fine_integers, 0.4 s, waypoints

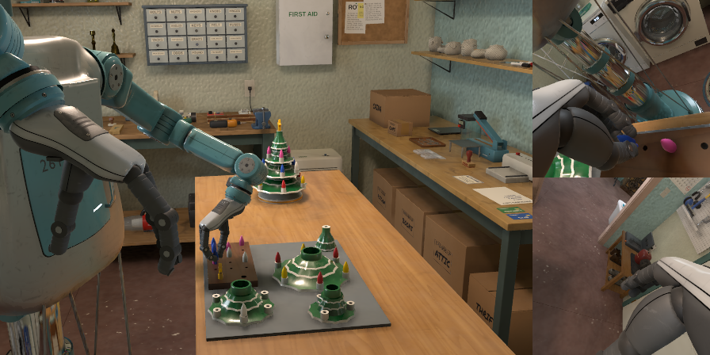R 429 -371 413, 0 0 -100, 100 0 0, 96, tips 15 -12 123, 21 106 124, 4 106 125. L 225 381 66, 0 0 -100, 54 84 0, 4, tips 15 -38 124, 24 -57 125, 6 -58 125. Base. Camera 707 -797 619, -28 92 -28, 96 28 -2
42875,-37075,41306,22198,22222,-3,9600,1502,-1200,12308,2122,10562,12426,404,10632,12533,22499,38116,6620,8906,30117,76,432,1507,-3816,12405,2409,-5659,12537,619,-5837,12534,0,0,0

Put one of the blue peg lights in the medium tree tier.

42885,-37080,41297,22202,22221,-7,9600,1500,-1198,12309,2123,10560,12426,403,10630,12534,27911,33424,10153,5351,30992,29,0,1580,-4639,12180,2310,-5249,12407,597,-5376,12346,-7,15,0
